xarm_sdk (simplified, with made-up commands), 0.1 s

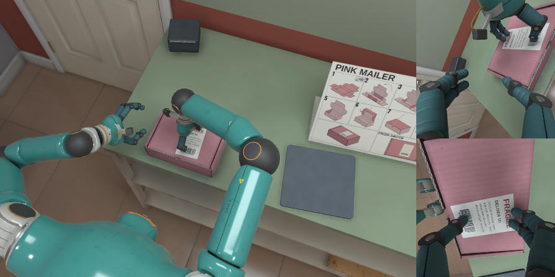R 515 -6 92, 1 0 -100, 100 -9 1, 73, tips 0 -40 146, 12 52 145, -12 49 145. L 481 141 189, 76 -30 -57, -64 -34 -68, 60, tips 0 39 146, 12 -38 147, -12 -38 147. Base. Camera 14 -275 1232, 41 17 -90, 34 -94 -2
right.set_servo_cartesian([515.2, -5.8, 92.2, 179.6, -0.2, 84.6])
right.set_gripper_position(494)
right.move_thumb(0.0, -40.1, 145.6)
right.move_index(11.5, 51.6, 145.2)
right.move_middle(-11.5, 48.8, 145.1)
left.set_servo_cartesian([480.7, 141.0, 188.7, -129.9, -26.8, -90.6])
left.set_gripper_position(402)
left.move_thumb(0.0, 38.9, 145.7)
left.move_index(11.5, -38.0, 146.9)
left.move_middle(-11.5, -37.8, 146.8)
base.move(0.0, 0.0, 0.0)

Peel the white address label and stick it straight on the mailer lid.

right.set_servo_cartesian([512.8, -7.7, 85.6, 180.3, 0.0, 85.5])
right.set_gripper_position(583)
right.move_thumb(0.0, -45.2, 145.4)
right.move_index(11.5, 55.1, 145.7)
right.move_middle(-11.5, 59.2, 145.0)
left.set_servo_cartesian([481.9, 140.9, 188.0, -130.0, -26.8, -90.6])
left.set_gripper_position(403)
left.move_thumb(0.0, 38.3, 145.6)
left.move_index(11.5, -37.8, 146.6)
left.move_middle(-11.5, -37.8, 146.5)
